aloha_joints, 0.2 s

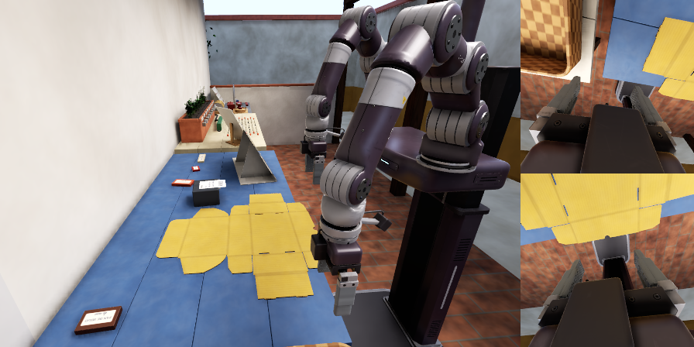R joints -33 21 23 110 0 27 33, 351 -2 1000, 0 0 -100, 0 -100 0, 94. L joints 32 40 19 91 0 30 -32, 418 414 941, 0 0 -100, 0 -100 0, 94. Torso joints 786. Base. Camera 582 789 1344, -6 -92 -39, -100 7 -1
[0.561, 0.694, 0.334, 1.590, 0.001, 0.525, -0.562, 1.00, -0.569, 0.359, 0.395, 1.919, -0.001, 0.469, 0.570, 1.00, 0.786, 0.000, 0.000, 0.000]

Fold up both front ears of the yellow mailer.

[0.561, 0.703, 0.335, 1.583, 0.001, 0.523, -0.562, 1.00, -0.570, 0.366, 0.399, 1.916, -0.001, 0.462, 0.571, 1.00, 0.786, 0.000, 0.000, 0.000]
